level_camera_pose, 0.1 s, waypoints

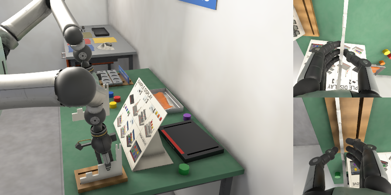R -154 706 877, 11 99 9, -34 -5 94, 20, tips 0 -20 145, 23 18 147, 0 18 147, -23 18 147. L -230 553 1118, 14 99 5, -33 0 94, 2, tips 0 10 144, 23 -10 146, 0 -10 146, -23 -10 146. Base. Camera 1617, 0 43 90, 100 -1 0
R462676469511599509466495594020t500500500i500500500m500500500r500500500 L442638529514599505467500594002t500500500i500500500m500500500r500500500 B500500500

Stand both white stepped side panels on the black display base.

R462679470511599509465495594019 L442638530514599505466500594000t500480489i500512495m500511495r500510496
